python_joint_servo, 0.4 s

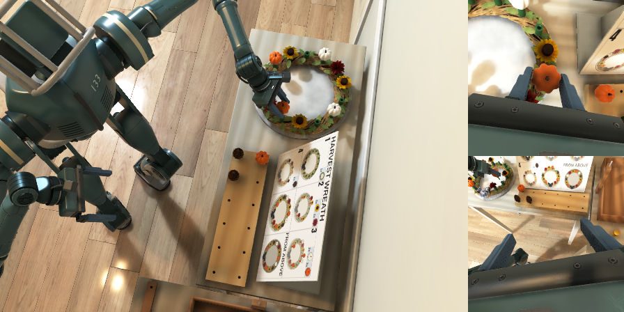R joints 63 51 -23 140 -90 88 25, 357 -120 1126, 47 60 -65, 80 -59 3, 110. L joints 45 90 -56 116 -124 58 58, 454 459 900, 54 18 -82, 34 -94 1, 45. Torso joints 357. Base. Camera 854 -151 2336, -26 25 -93, 73 69 -2
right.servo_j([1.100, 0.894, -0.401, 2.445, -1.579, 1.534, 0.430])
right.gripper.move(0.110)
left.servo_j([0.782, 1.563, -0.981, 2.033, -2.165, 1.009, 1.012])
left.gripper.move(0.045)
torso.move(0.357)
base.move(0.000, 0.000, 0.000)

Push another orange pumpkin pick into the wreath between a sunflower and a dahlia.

left.servo_j([0.740, 1.532, -1.013, 2.000, -2.236, 0.957, 1.049])
left.gripper.move(0.038)
